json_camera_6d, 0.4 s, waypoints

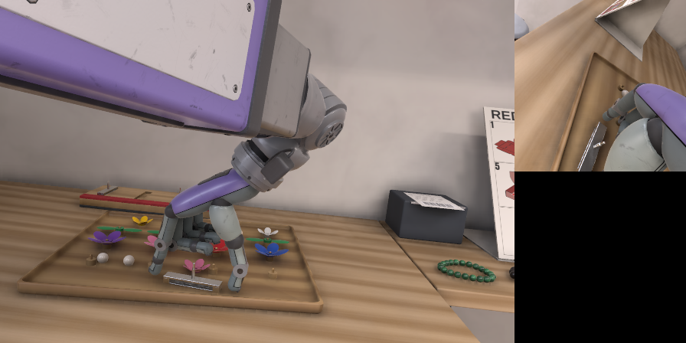R -75 120 481, -10 98 16, -98 -12 17, 54, tips 15 -2 122, 15 97 121, 7 36 87, -8 32 78, -19 32 70. Base. Camera 225, 9 -98 -16
{"arm": {"position": [-0.075, 0.120, 0.481], "rotation": [-0.191, 0.138, -0.972, -0.977, -0.123, 0.174], "gripper": 0.054, "thumb": [0.015, -0.002, 0.122], "index": [0.015, 0.097, 0.121], "middle": [0.007, 0.036, 0.087], "ring": [-0.008, 0.032, 0.078], "little": [-0.019, 0.032, 0.070]}, "base": [0.000, 0.000, 0.000]}

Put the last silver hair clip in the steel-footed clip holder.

{"arm": {"position": [-0.076, 0.123, 0.482], "rotation": [-0.191, 0.139, -0.972, -0.977, -0.122, 0.175], "gripper": 0.051, "thumb": [0.015, 0.001, 0.122], "index": [0.015, 0.094, 0.122], "middle": [0.007, 0.036, 0.087], "ring": [-0.008, 0.032, 0.077], "little": [-0.018, 0.032, 0.071]}, "base": [0.000, 0.000, 0.000]}
